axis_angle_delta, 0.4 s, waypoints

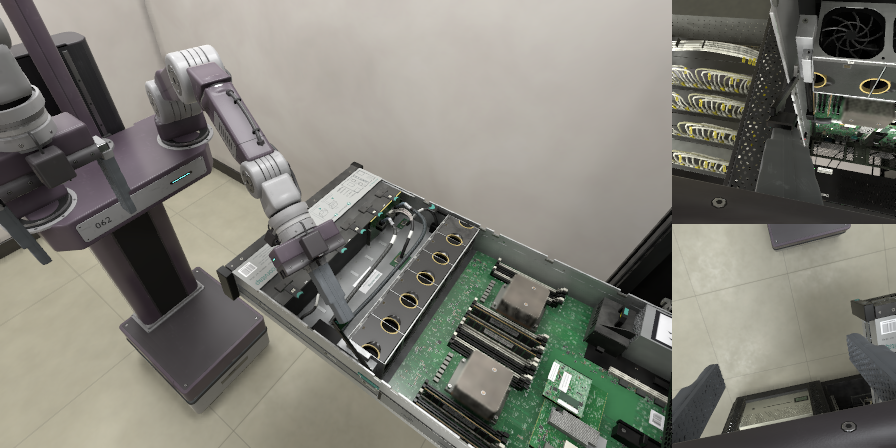R 429 -189 319, 0 0 -100, 0 100 0, 110. L 740 -3 167, 80 -22 -55, 27 96 0, 0. Camera 919 -263 692, -42 56 -71, 79 61 1

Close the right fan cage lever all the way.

right position: 0.1 0.1 0.0; rotation: -0.73 -0.68 0.03 0.1
left position: -2.7 0.2 -4.7; rotation: 0.29 0.95 -0.09 9.7; gripper: 0.1
